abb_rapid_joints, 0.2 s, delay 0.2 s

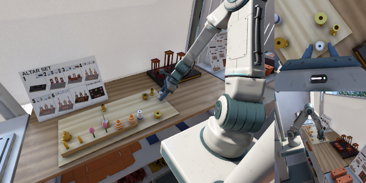R joints 41 33 34 134 49 13 -120, 461 28 46, 24 42 -87, 87 -49 0, 52. Torso joints 435. Base. Camera -99 413 587, 74 -30 -60, -41 -91 -6
MoveAbsJ [40.7,32.8,34.2,134.3,48.7,13.3,-120.3], vmax, fine, tool0;
g_MoveTo 51.6;
Set_torso [435.1];
Set_base [0.0,0.0,0.0];

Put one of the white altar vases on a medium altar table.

MoveAbsJ [40.5,34.5,34.7,133.9,49.0,11.7,-120.7], vmax, fine, tool0;
g_MoveTo 43.6;
